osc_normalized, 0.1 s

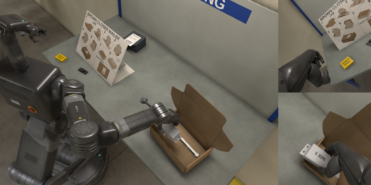R 122 -642 137, -12 6 -99, 91 -38 -14, 48, tips 14 16 124, 20 79 125, 4 79 126, -13 91 122, -27 84 110. L 374 277 163, 13 -5 -99, -93 34 -14, 14, tips 17 -27 106, 17 -68 108, 6 -44 74, -10 -40 66, -21 -39 59. Base. Camera -417 -738 1107, 55 24 -80, 40 -92 0

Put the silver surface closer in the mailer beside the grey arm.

[-0.043, -0.140, -0.001, -0.003, 0.001, -0.072, 0.30, 0.000, 0.000, 0.000, 0.000, 0.000, 0.000, 0.000, 0.000, 0.000, 0.000, 0.000, 0.000, 0.000, 0.000, 0.000, 0.000, 0.000, 0.000, 0.000, 0.000, 0.000, 0.70, 0.000, 0.000, 0.000, 0.000, 0.000, 0.000, 0.000, 0.000, 0.000, 0.000, 0.000, 0.000, 0.000, 0.000, 0.000, 0.000, 0.000, 0.000]
